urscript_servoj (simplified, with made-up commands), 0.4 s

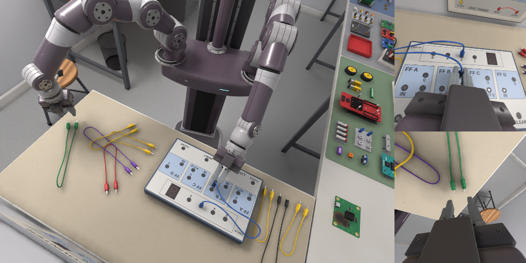R joints 40 42 16 76 -12 51 -57, 391 -513 68, -16 -7 -98, 41 -91 -1, 35. L joints -5 -7 85 65 137 18 -149, 552 94 96, 72 -28 -63, -36 -93 0, 11. Torso joints 710. Base. Camera 841 -3 806, -56 0 -83, -18 97 12
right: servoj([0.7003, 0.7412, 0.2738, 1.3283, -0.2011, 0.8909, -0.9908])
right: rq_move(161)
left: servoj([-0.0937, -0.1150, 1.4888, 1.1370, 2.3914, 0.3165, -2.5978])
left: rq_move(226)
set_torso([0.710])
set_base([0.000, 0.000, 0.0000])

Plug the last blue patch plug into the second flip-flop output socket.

left: servoj([-0.0961, -0.0929, 1.4953, 1.1089, 2.4004, 0.3165, -2.6050])
left: rq_move(255)
set_base([0.000, 0.000, 0.0001])
